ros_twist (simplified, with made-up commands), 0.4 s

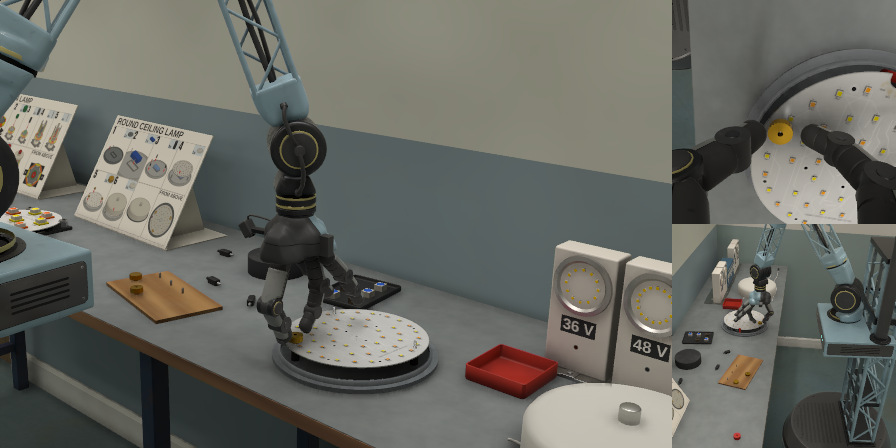R 462 -222 68, 1 0 -100, 100 3 1, 30, tips 0 -28 176, 30 124 158, 0 25 178, -30 124 157. Camera -480 -1001 570, 77 58 -27, 61 -80 2

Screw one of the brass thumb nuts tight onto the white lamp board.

twist: {linear: {x: 0.001, y: 0.004, z: 0.003}, angular: {x: -0.02, y: 0.02, z: 2.20}}
gripper: {position: 0.030}
thumb: {thumb_x: 0.000, thumb_y: 0.000, thumb_z: 0.000}
index: {index_x: 0.000, index_y: 0.000, index_z: 0.000}
middle: {middle_x: 0.000, middle_y: 0.000, middle_z: 0.000}
ring: {ring_x: 0.000, ring_y: 0.000, ring_z: 0.000}
